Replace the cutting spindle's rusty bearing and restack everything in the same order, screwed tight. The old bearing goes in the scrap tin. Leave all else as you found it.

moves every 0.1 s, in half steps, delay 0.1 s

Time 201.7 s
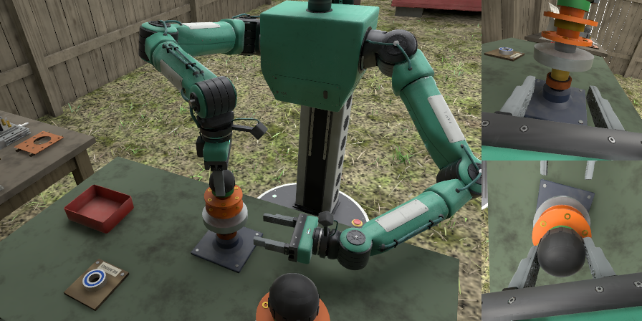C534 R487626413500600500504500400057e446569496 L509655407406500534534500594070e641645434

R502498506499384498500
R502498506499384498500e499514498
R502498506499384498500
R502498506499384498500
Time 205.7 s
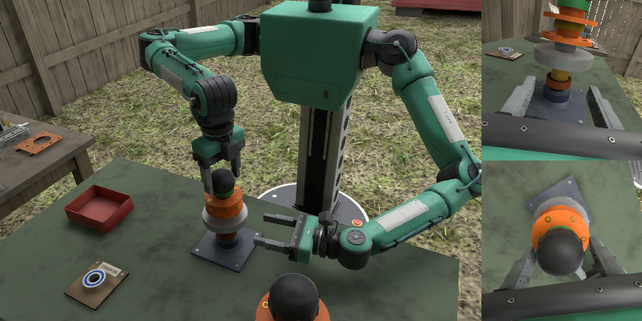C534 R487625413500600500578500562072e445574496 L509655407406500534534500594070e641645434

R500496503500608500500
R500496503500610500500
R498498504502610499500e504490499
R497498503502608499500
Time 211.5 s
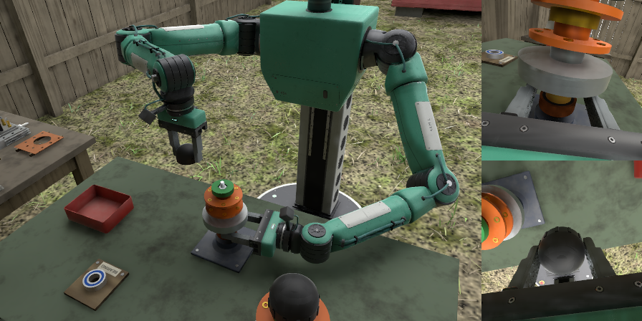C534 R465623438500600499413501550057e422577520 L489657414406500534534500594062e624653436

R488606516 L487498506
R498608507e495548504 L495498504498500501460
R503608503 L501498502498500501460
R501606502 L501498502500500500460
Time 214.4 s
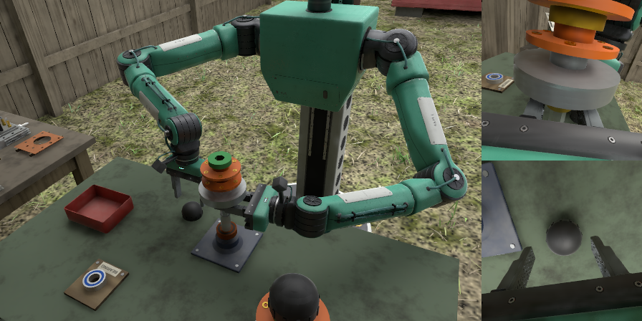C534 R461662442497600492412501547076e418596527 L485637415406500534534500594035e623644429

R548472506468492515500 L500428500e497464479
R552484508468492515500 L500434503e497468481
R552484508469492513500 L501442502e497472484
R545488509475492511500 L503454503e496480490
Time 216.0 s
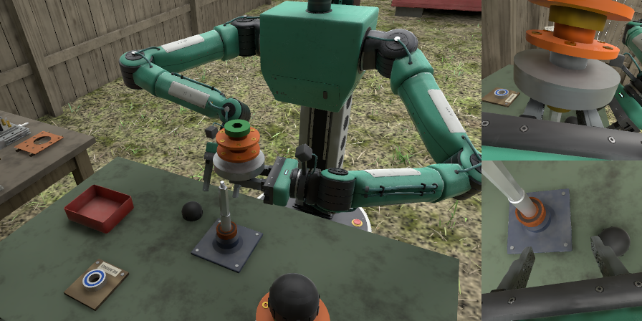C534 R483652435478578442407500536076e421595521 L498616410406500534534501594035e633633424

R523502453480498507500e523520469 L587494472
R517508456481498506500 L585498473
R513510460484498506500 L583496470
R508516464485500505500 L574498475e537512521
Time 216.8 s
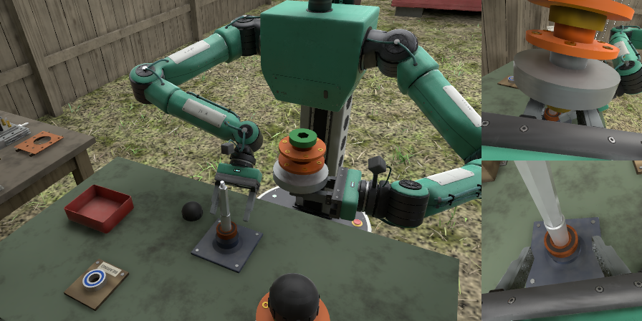C534 R489657418473562427406500534079e430603511 L527616400406500534534501594035e654633432

hold
R500498503
hold
hold
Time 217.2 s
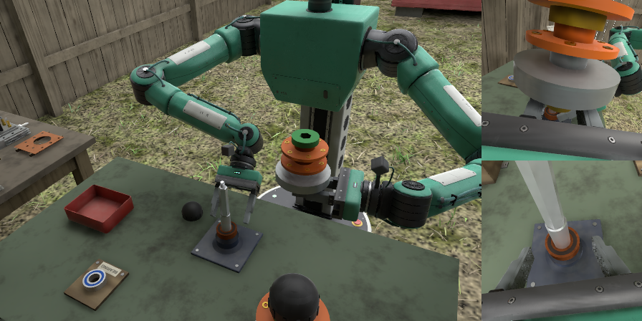C534 R489657417473561426406500534079e430604510 L528616399406500534534501594035e655633432

hold
R497502497500500500493
R494508490
R491512484
R493514482
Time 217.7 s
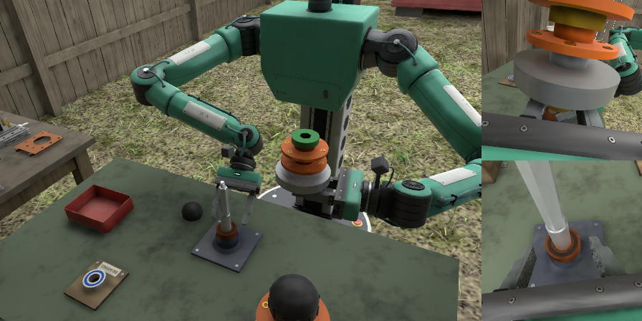C534 R488658416473562426406500534072e431604510 L528616399406500534534501594035e655633432

R494514484
R494510487
R496504493
hold
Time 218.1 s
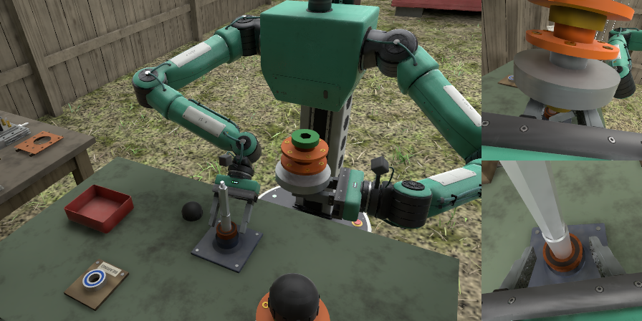C534 R487661412473562426406500534072e432606509 L528616399406500534534501594035e655633432

hold
R498496504500500500460
R498496504500500500460
R500498503500500500460
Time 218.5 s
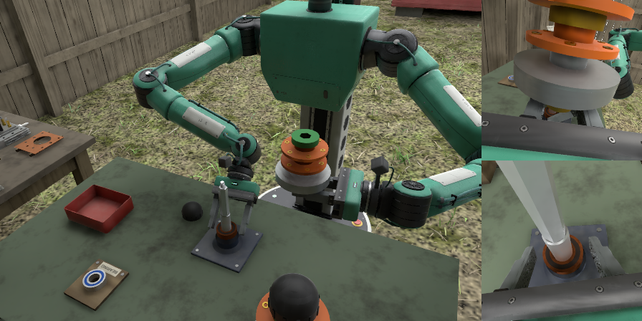C534 R487662411473562426406500534061e432606509 L528616399406500534534501594035e655633432

R500498503499500498490
R500496503499500498490
R500482503500500500490
R500466503
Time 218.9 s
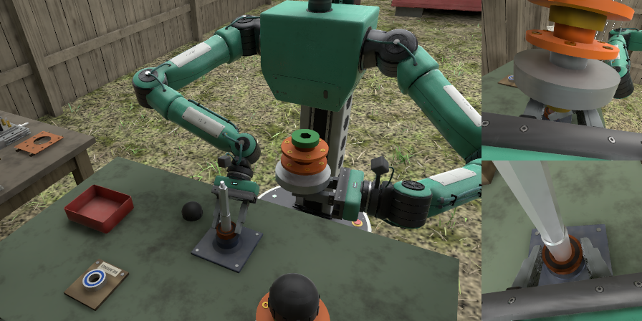C534 R486662411473562426406500534051e432606509 L528616399406500534534501594035e655633432

R500448503
R500438503
R500432503
R500430503
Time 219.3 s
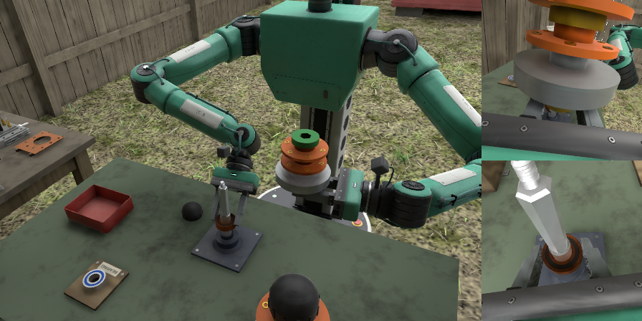C534 R486653411473562426406500534051e431601509 L528616399406500534534501594035e655633432

R498422501
R498410501
R498402501
R500402503
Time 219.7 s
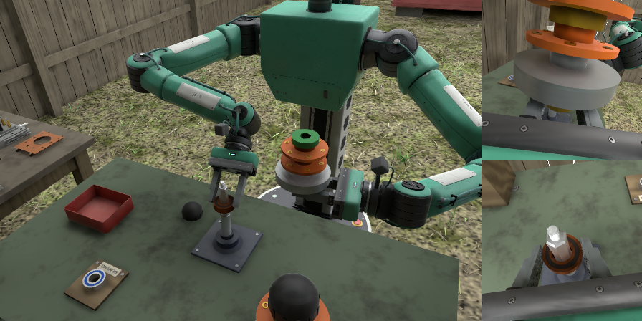C534 R487637411473562426406500534051e430592509 L528616399406500534534501594035e655633432

R498404504e500444503
R495404504e500442506
R484412506
R465424512
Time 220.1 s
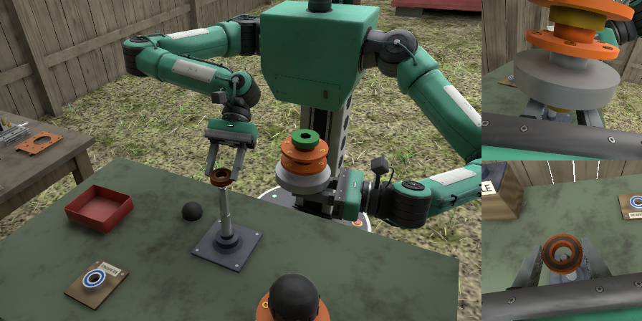C534 R486620411473562426406500534051e429580510 L528616399406500534534501594035e655633432

R431456521
R403484529
R389510533502502499500
R390522535
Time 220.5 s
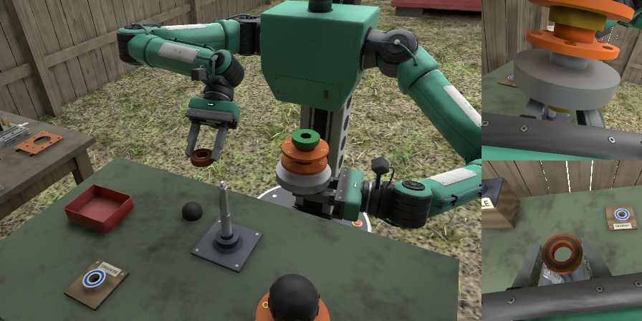C534 R474608415473562426406500534051e423576520 L528616399406500534534501594035e655633432

R396534532506502498500
R398542533507504496500
R398546533509504498500
R400548531509504498500
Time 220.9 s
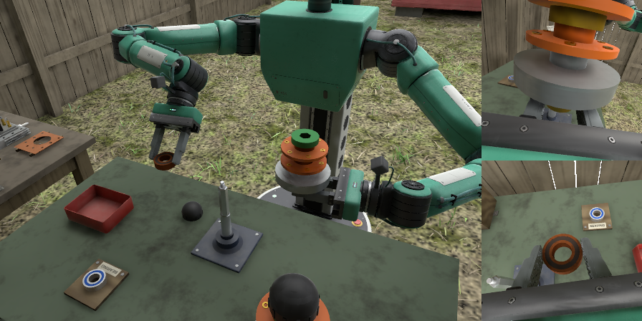C534 R452614421473565429407501536051e414581536 L528616399406500534534501594035e655633432

R400548531507504496500e480514557
R400548531507504496500e483512554
R401548533507504499500
R401548533509504498500
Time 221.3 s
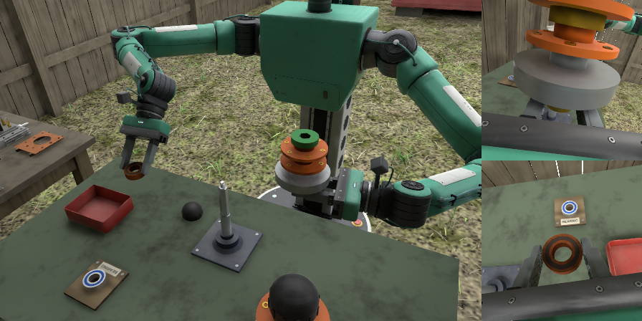C534 R431625427473570433408501538051e409584549 L527616399406500534534501594035e655633432

R401548533507504496500
R403548532507504496500
R409552529506504498500
R416558528506504498500
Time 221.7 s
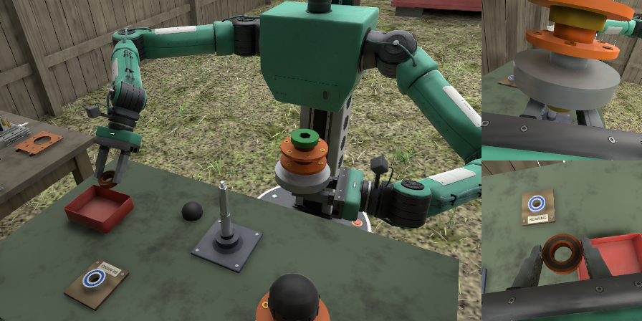C534 R410636433473574438409501541051e407588558 L527616399406500534534501594035e655633432

R430566524504502499500
R448570519e500518500
R466558513e502516499
R480538507
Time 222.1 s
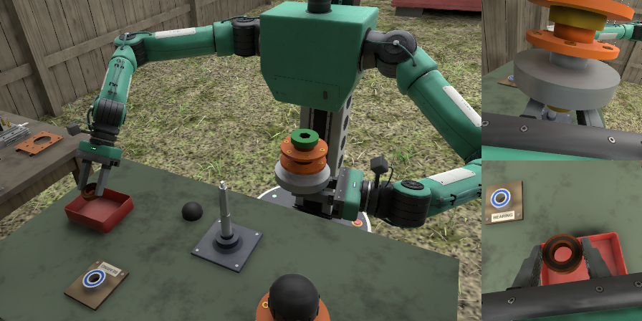C534 R396648437473576441409500542051e407593561 L527616399406500534534501594035e655633432

R491520505
hold
hold
hold
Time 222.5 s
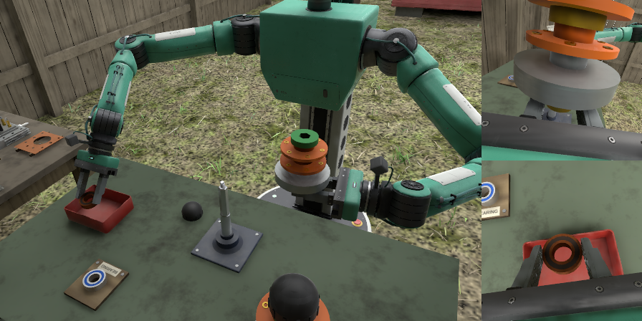C534 R392656438473576441409500542051e407595561 L527616399406500534534501594035e655632432

hold
hold
R504496502
hold
hold
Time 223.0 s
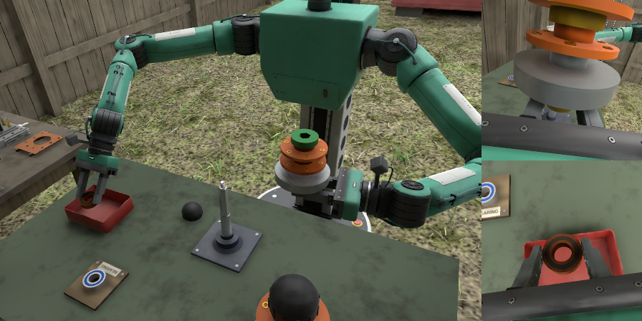C534 R392656438473576441409500542051e407595561 L527616399406500534534501594035e655632432

R503496500
hold
R501496502
R502496509
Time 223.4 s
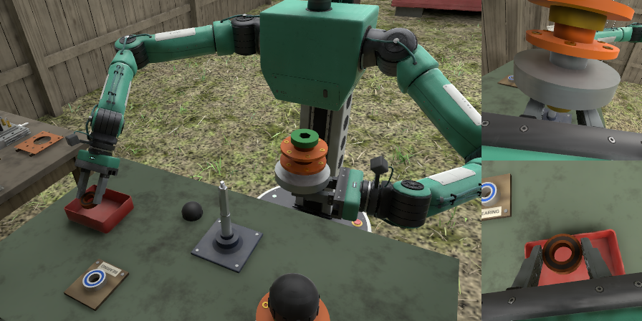C534 R392656438473576441409500542051e407595561 L527616399406500534534501594035e655632432

R504496520
R506504532
R507518539
R508536533
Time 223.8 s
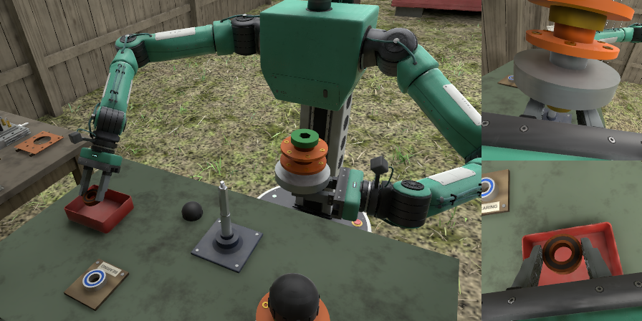C534 R393656442473576441409500542051e406595564 L527616399406500534534501594035e655632432

R506552519
R502554506
R501542502
R501528502
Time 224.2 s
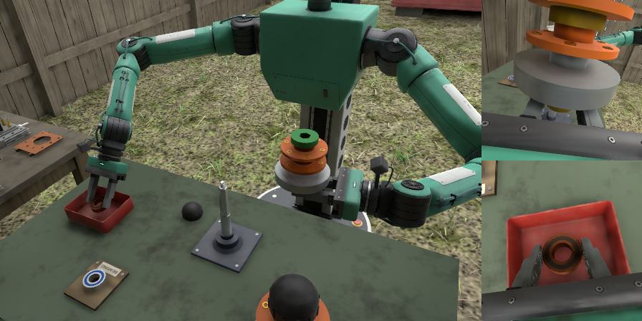C534 R394667445473576441409500542051e406598567 L527616399406500534534501594035e655632432

R503518503
R503510503
R501502502
hold
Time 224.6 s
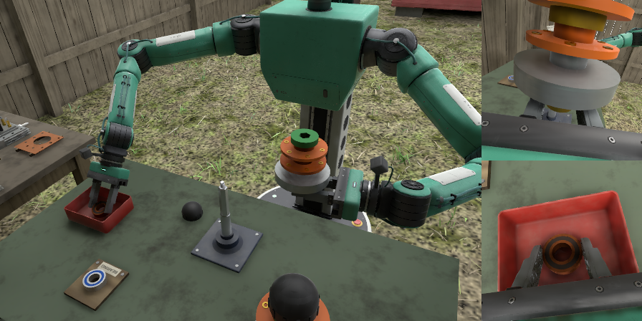C534 R394671445473576441409500542051e407601566 L527616400406500534534501594035e655632432

hold
hold
R501498502500500500517
hold
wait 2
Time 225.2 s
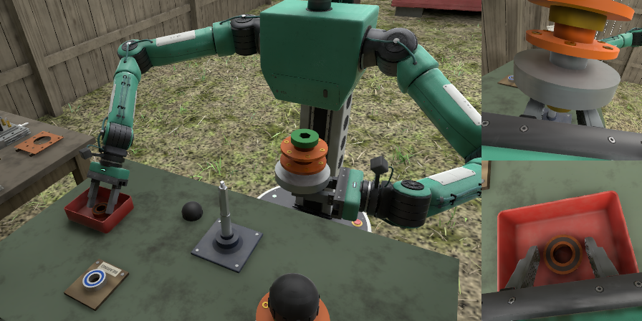C534 R394671445473576441409500542068e407601566 L527616399406500534534501594035e655632432

R501496502
R501482502
R501462502
R501430502
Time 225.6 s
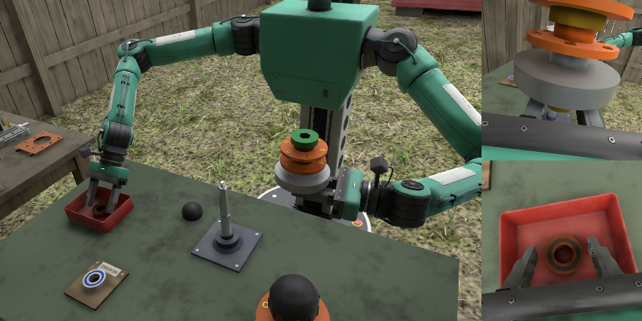C534 R394669445473576441409500542068e407600566 L527616399406500534534501594035e655632432

R502412496500500500510
R508410472498498501500
R515428444494498502500e503480455
R524464415490496504500e508492427
